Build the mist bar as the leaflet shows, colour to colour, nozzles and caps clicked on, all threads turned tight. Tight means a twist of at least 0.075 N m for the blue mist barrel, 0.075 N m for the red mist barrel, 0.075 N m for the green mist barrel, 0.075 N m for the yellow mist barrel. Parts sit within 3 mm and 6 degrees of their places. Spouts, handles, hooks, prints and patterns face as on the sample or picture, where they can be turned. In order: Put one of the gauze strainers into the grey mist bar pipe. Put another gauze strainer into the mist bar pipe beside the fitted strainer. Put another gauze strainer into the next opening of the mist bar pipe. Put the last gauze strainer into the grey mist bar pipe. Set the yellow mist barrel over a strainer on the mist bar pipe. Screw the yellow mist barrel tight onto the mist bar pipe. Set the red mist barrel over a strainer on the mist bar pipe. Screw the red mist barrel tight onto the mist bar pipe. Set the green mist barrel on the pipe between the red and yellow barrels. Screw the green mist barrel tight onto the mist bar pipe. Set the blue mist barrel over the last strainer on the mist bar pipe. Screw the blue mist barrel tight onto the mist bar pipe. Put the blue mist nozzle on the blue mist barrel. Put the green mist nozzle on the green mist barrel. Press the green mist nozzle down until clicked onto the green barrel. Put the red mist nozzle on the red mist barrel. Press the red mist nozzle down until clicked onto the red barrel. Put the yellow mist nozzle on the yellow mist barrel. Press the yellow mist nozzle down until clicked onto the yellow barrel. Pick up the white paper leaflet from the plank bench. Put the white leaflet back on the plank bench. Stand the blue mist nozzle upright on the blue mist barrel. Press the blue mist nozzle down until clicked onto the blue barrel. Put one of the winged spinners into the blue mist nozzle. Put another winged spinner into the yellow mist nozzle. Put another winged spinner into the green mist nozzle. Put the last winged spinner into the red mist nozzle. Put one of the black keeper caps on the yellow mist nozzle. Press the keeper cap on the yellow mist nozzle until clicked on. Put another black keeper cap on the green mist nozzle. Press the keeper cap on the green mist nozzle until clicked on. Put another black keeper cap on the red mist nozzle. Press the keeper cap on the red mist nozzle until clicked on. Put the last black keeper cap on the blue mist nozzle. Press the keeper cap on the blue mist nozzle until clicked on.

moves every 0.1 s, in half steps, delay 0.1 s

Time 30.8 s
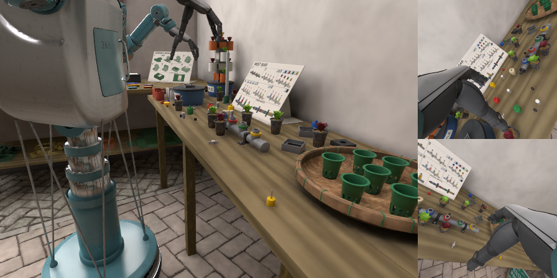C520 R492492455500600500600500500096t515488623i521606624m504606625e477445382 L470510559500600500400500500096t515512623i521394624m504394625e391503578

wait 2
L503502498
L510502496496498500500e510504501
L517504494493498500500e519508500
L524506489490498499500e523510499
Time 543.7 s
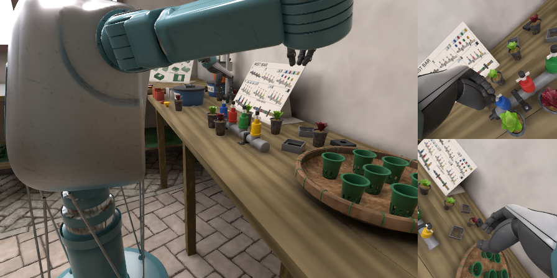C520 R560506423500600500581500559026t515526625i523567625m507567625e535486341 L516546510500600494407497463003t515462624i524444626m506444625e429493539

L502506499t501497499i499503499m500501500
Lt500501500i500499500m500499500
Lt500501500i500499500m500498500
L500504500t500501500i500498500m500497500
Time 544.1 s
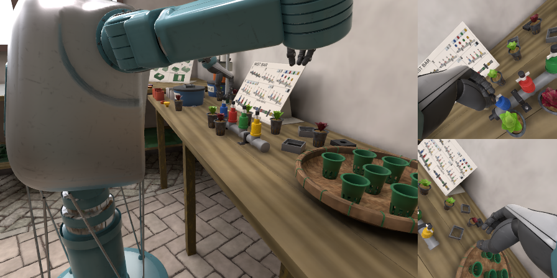C520 R560506423500600500581500559026t515526625i523567625m507567625e535486341 L516546509500600494407497463006t515464624i525442626m506444624e429492539

L500500500t500501500i500498500m500497501
L500488500505500504500t500505500i500494500m500494501
L506478501509502511500i499494500m500494501
L524484508504502517500i499497500m500496500
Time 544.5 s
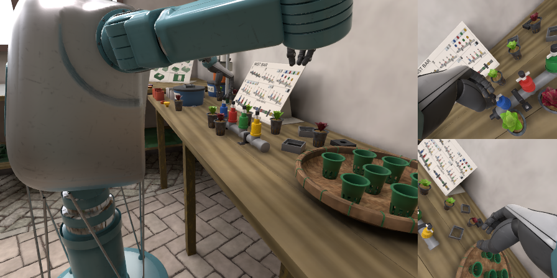C520 R560506423500600500581500559026t515526625i523567625m507567625e535486341 L517544510496600497407495463015t515468624i524437626m506438625e431490537

L538494516497500518500
L529500512496500512500
hold
hold
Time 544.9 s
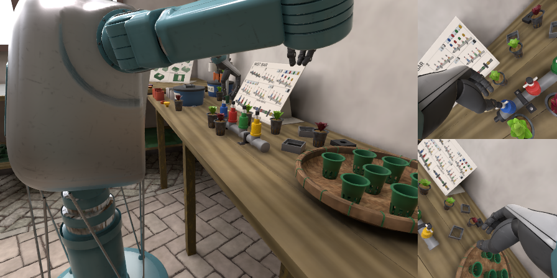C520 R560507423500600500581500559026t515526625i523567625m507567625e535486341 L522543512487599495408486464018t515469624i524436626m506437625e438490534

hold
hold
hold
L500504500
L500510500
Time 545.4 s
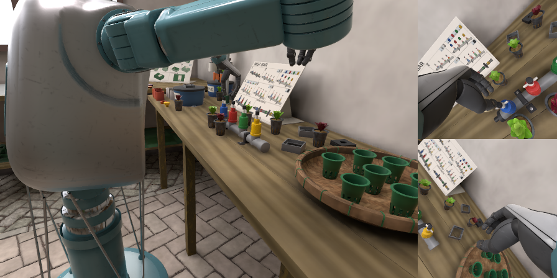C520 R560506423500600500581500559026t515526625i523567625m507567625e535486341 L522544512487599495408486464018t515469624i524437626m506437625e437490534

L498518501
L496524500
L496532500
L497538502
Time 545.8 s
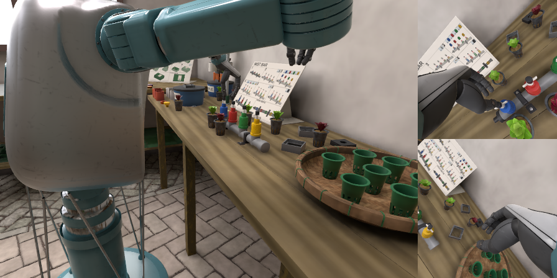C520 R560506423500600500581500559026t515526625i523567625m507567625e535486341 L522545512488599495408487464018t515470624i524437626m506437625e437491534

hold
L494538502
hold
Lt501500501
L497534502t502503501i500497500m500497500
L497518502t502507501i500494500m500494500
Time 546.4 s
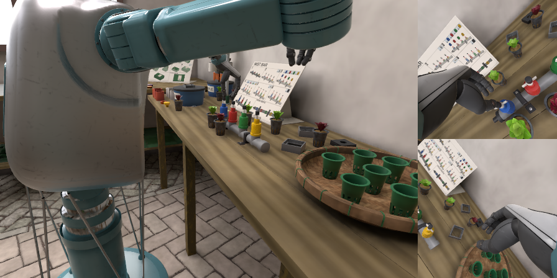C520 R560506422500600500581500559026t515526625i523567625m507567625e535486341 L522545512487599494408486464018t514470624i524437626m506437625e437491534

L499500498503500498500t502508501e494488502
L492492479508500486500t502509501e485486507
L484490460512500474500t501508500
L487512468508500479500t499501500
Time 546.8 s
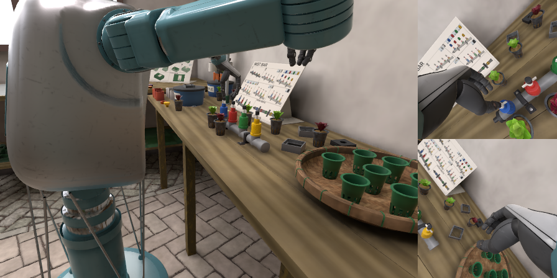C520 R560506423500600500581500559026t515526625i523567625m507567625e535486341 L521544509493600498407493463031t516477625i524431626m506431625e435489535

L497536488t499498500
L502540499t499497500
L501530502
L503516501
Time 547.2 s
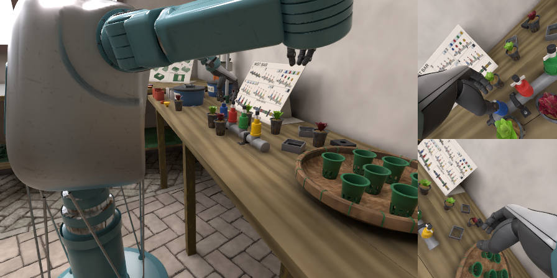C520 R560506423500600500581500559026t515526625i523567625m507567625e535486340 L520550506500600500407500463031t515476625i524431626m506431625e435494536

L507508503
L507502503
hold
hold
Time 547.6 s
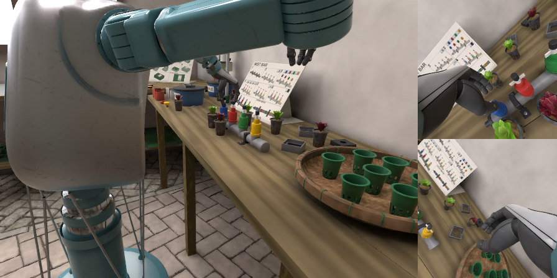C520 R560506423500600500581500559026t515526625i523567625m507567625e535486340 L521551507500600500407500463030t515476625i524431626m506431625e435494535

hold
hold
hold
L501500502
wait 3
L502502499
hold
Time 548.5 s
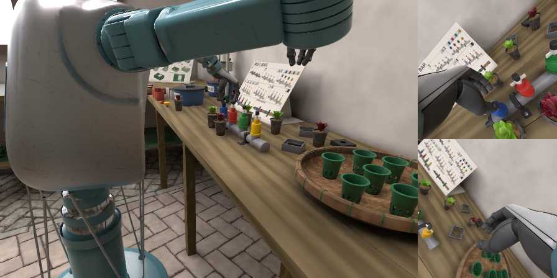C520 R560506423500600500581500559026t515526625i523567625m507567625e535486340 L521551507500600500407500463030t515476625i524431626m506431625e435494535

hold
hold
L496498498
L492494498
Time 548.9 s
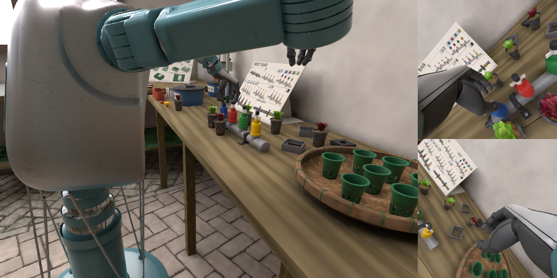C520 R560506423500600500581500559026t515526625i523567625m507567625e535486340 L521551507500600500407500463030t515476625i524431626m506431625e435494535

L494484499
L497474499
L499458498e497472499
L502442499e499466498
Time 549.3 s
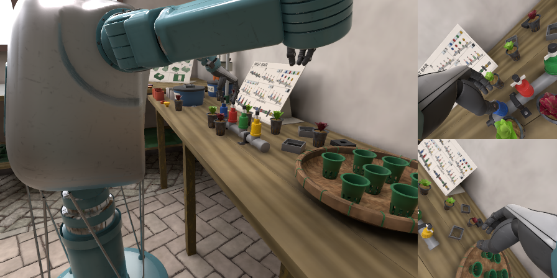C520 R560506423500600500581500559026t515526625i523567625m507567625e535486340 L520547506500600500407500463030t515476625i524431626m506431625e434491536

L506432501e498462497
L508434505
L507456503
L503486501
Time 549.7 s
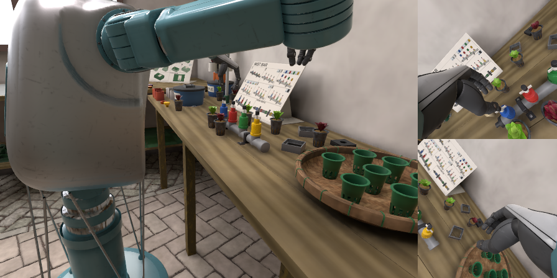C520 R560506423500600500581500559026t515526625i523567625m507567625e535486341 L521533507500600500407500463030t515476625i524431626m506431625e435484535

hold
hold
hold
hold
L480478484t500505500i500495500m500495500
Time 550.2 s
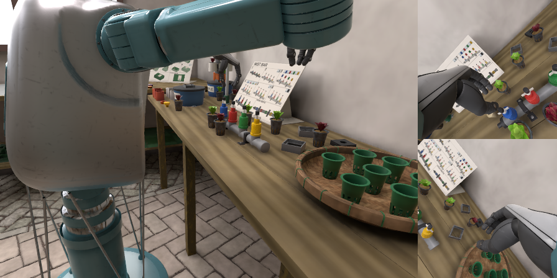C520 R560506423500600500581500559026t515526625i523567625m507567625e535486341 L521533507500600500407500463030t515476625i524431626m506431625e435484535

L462454467t500510500i500490500m500490500
L453438456
L452438455t500505500
L454442458
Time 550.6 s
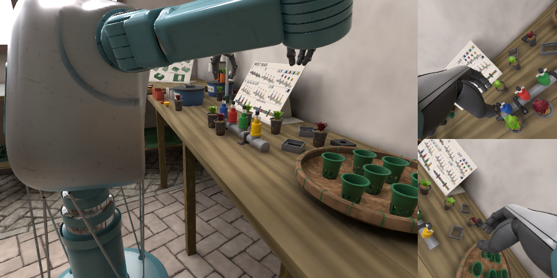C520 R560506423500600500581500559026t515526625i523567625m507567625e535486341 L514523500500600500407500463048t515485625i524421626m506421625e432480535

L459450465e487460494
L474470478e491476496
L490490492e499494498
Le502498499
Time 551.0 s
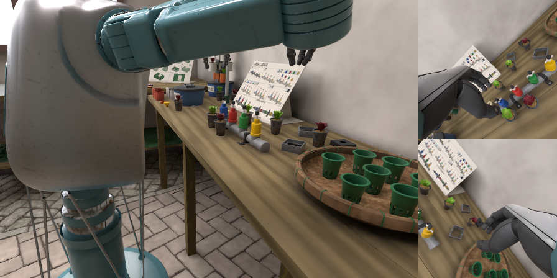C520 R560506423500600500581500559026t515526625i523567625m507567625e535486341 L506514493500600500407500463050t515486625i524421626m506421625e429473534

hold
hold
hold
hold
L503500501
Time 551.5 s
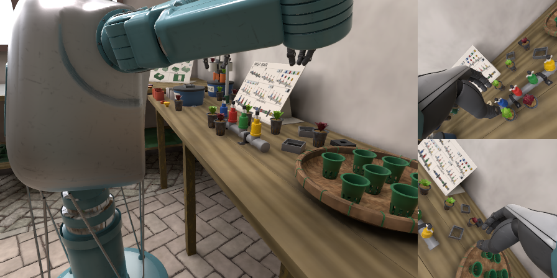C520 R560506423500600500581500559026t515526625i523567625m507567625e535486341 L506514493500600500407500463050t515486625i524421626m506421625e429473534

hold
hold
hold
hold
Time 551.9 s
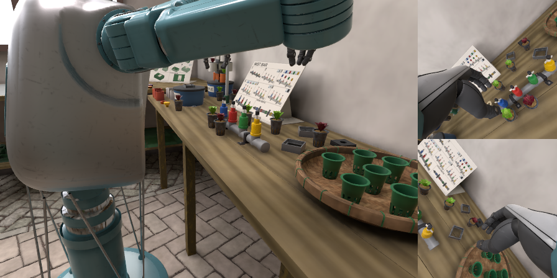C520 R560506423500600500581500559026t515526625i523567625m507567625e535486341 L507514493500600500407500463050t515486625i524421626m506421625e430473534

hold
hold
hold
hold
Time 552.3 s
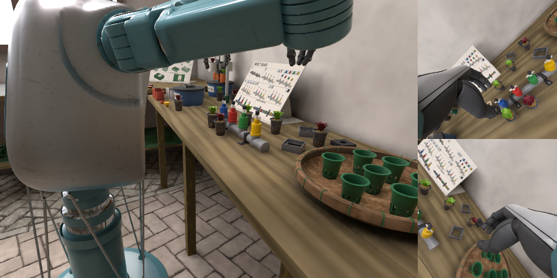C520 R560506423500600500581500559026t515526625i523567625m507567625e535486341 L507514493500600500407500463050t515486625i524421626m506421625e430473534

hold
hold
hold
hold
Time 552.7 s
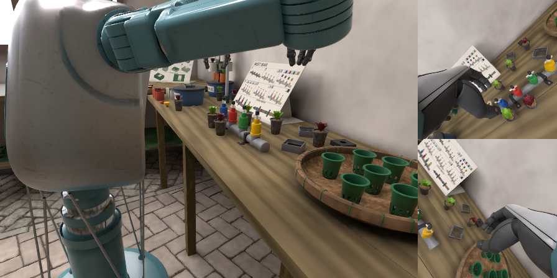C520 R560506423500600500581500559026t515526625i523567625m507567625e535486341 L507514493500600500407500463050t515486625i524421626m506421625e430473534

done
